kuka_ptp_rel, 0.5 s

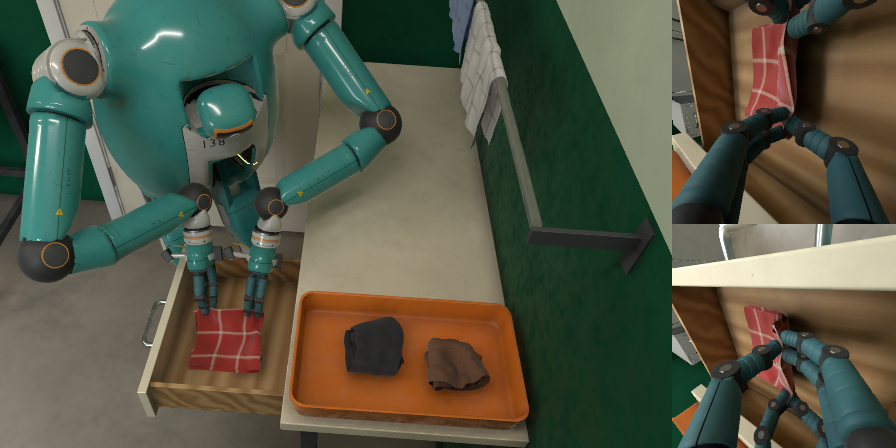R joints 47 44 -89 129 13 -103 -41, 289 -184 727, 45 -26 -86, -64 58 -51, 0, tips 0 -10 146, 12 4 147, -12 4 148. L joints 61 23 -89 102 20 -53 67, 360 -109 725, 36 -48 -80, -60 54 -59, 0, tips 0 10 145, 12 -3 146, -12 -3 144. Torso joints 482. Base. Camera 1002 -461 1760, -51 46 -72, 63 78 4

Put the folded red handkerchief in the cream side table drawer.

R: PTP_REL {A1 -3.10, A2 2.67, A3 1.83, A4 0.69, A5 5.43, A6 9.95, A7 -0.49}
L: PTP_REL {A1 1.60, A2 -2.30, A3 -1.89, A4 -1.29, A5 11.78, A6 -4.45, A7 -3.16}
